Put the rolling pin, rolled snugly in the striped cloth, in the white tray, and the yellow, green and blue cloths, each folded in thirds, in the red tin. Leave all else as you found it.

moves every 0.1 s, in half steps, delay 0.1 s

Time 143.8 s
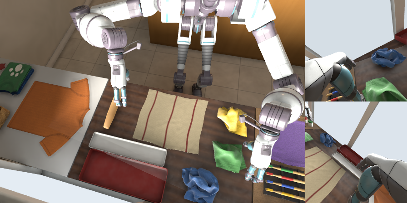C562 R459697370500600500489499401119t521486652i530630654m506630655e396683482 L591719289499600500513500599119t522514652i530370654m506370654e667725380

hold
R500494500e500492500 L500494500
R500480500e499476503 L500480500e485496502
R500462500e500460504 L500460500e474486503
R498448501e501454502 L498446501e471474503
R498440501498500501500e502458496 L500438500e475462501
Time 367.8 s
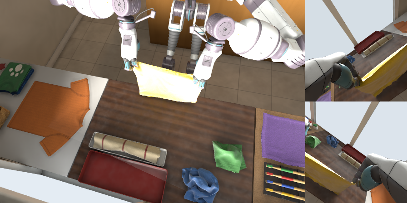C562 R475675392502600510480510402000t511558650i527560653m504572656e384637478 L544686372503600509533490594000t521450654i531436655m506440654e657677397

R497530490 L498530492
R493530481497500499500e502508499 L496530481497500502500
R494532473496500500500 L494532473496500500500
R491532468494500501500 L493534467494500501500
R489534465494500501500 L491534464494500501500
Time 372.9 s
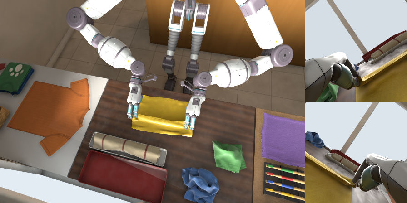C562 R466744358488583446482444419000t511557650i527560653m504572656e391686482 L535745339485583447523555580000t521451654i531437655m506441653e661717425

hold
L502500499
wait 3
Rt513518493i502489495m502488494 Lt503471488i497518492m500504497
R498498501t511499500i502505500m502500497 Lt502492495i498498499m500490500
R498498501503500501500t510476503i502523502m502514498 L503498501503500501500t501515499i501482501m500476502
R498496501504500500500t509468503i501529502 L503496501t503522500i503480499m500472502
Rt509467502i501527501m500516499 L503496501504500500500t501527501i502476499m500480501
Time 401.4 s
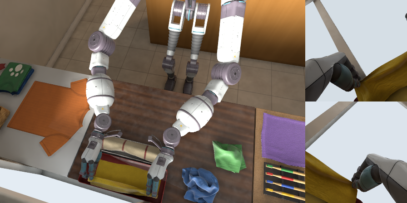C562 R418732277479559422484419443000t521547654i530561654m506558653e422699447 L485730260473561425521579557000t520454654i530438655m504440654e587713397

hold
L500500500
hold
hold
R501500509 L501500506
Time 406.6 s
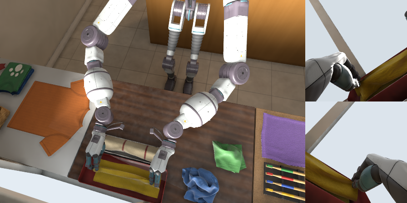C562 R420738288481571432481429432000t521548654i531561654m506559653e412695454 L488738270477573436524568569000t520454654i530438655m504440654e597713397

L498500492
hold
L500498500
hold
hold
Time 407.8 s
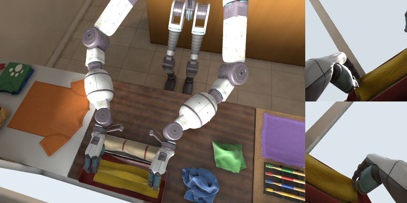C562 R420739286481570431481429433006t521545652i530571655m506572654e414696452 L488738269477573435524569569007t521455652i529428655m505428654e596713397

R502498503508500498500t500497500i500503499 L502500503508500498500t500503500i500498499m500496500
R502502508514500496500 L503500505514500496500
R503502512522500494500i500498500 L501506509519500493500t500499500m500501500e512464477
R502502515527500491500 L503508512525500490500i500501500e512456472
R506504518532500491500 L504506511529500490500
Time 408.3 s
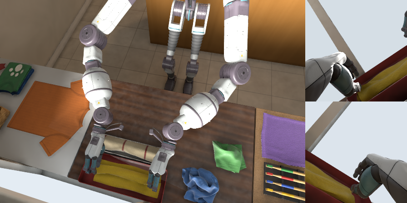C562 R420739288483578440479438425023t521536653i530580655m506580655e410687451 L488739271480580443527560575023t521464653i530420654m506420654e598706393

R505504516532500491500e484418477 L504506514531500489500
R504502514532500491500 L503504512529500490500
R503504512530500492500 L502504511527500491500
R503504512530500492500 L502506508527500491500
R503504510530500492500 L502504508526500492500
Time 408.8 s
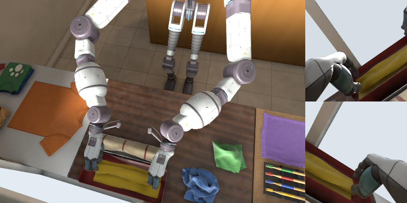C562 R422741292489591459476458412023t521536653i530579655m506580655e408672446 L489741274486591462530540586022t521463653i530421655m506421654e597699389

R503500510527500491500 L503502510525500490500
R504500511527500491500 L503502510525500490500
R504498511526502492500 L503500510525500490500
R506498510526500492500e518470476 L502496508526500492500
R504496511524500493500 L502496511524500493500
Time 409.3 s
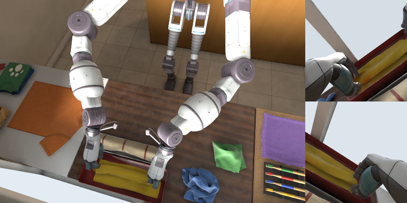C562 R422742296495598482474481405023t521536653i530579655m506580655e411663441 L490742278494598482533519593022t521463653i530421655m506421654e592692385

R504494511522500494500 L502494511521500492500
R505488513516500495500 L504490511515500494500
R503480512511500496500 L504480511510500497500
R504464514508500498500 L505464513506500499500
R504448514 L505450513505500497500e513476490
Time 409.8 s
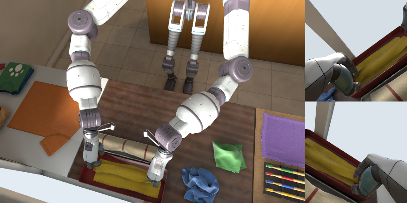C562 R424740300500600497474497404022t521537653i530579655m506580655e413658438 L491740281499600498534502594022t522463653i530421655m506421654e588687384

R505440516e480462514 L508442514e519474489
R508440521 L511442519e527480491
R513442527 L515442526498500501500e538488494
R518438531498500501500 L520440530e546490496
R523436535496500500500 L525438532497500502500e552490498
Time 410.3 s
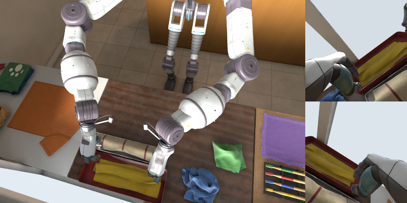C562 R425726305500600499473499404022t521537653i530579655m506580655e408650442 L493727286500600499534501594022t522463653i530421655m506421654e594683381

R524442537496500500500 L523440533497500502500e550490499
R520450530496500500500 L520450530497500502500
R517464522 L516462523498500501500
R509478511 L509480511
L503494501500500500500
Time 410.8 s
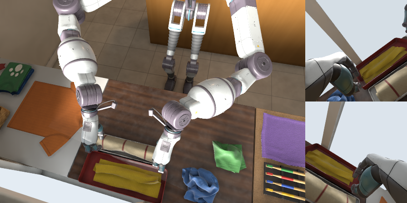C562 R430713313499600495473495404022t521537653i530579655m506580655e401643449 L499713293498600496534505594022t522463653i530421655m506421654e606681381

L499502498
hold
hold
R493514483t500496501i500504500m500503500 L492514486t500504500i500496500m500496500
R485530467500498500500t500493501i500507500m500507500 L485530470500498500500t500507500i500493500m500493500
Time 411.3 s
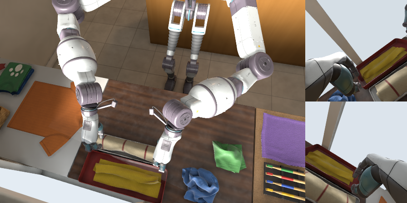C562 R431712313499600495473495404022t521537653i530579655m506580655e400643450 L499712293498600496534505594022t522463653i530421655m506421654e606681381

R479548447t500494500 L476548451502498499500
R475552441500496500500e540528454 L474554443502498499500
R474556439500496500500e547530450 L472554444
R476552442500496500500 L474552448500498500500
R482552453 L479552456
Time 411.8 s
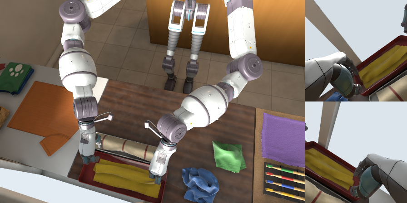C562 R426722301500600496476496403036t521530653i530586655m506587655e409649440 L494723283499600497533503594035t521470653i530414655m506414654e594681381

R486548460501498502500 L485550462500498500500
R488550463 L488550468
R491550464503498501500 L490548471502500499500
R494550469 L490548475
R494546473502498499500 L491546477502500499500
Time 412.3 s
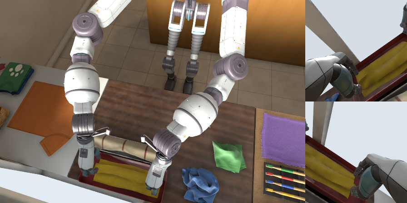C562 R422735291500600499478499403036t521530653i530586655m506587655e422659430 L490736274499600499532501595035t521470653i530414655m506414654e579681382

R494542482 L494542485
R496536486 L496536489
R499530494 L499530494499500498500
R499526498 L501526497
R500522500501500502500 L500522500
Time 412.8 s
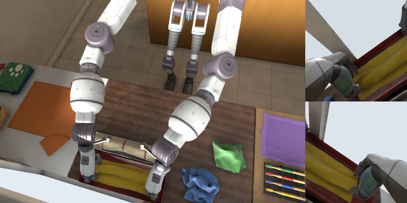C562 R421745286501600500479500402036t521530653i530586655m506587655e433666424 L488746270500600501532499595035t521470653i530414655m506414654e568681384

R500520500 L501520502
R502514499 L500516500
R498512501 L502512499
R500506500
L498502501
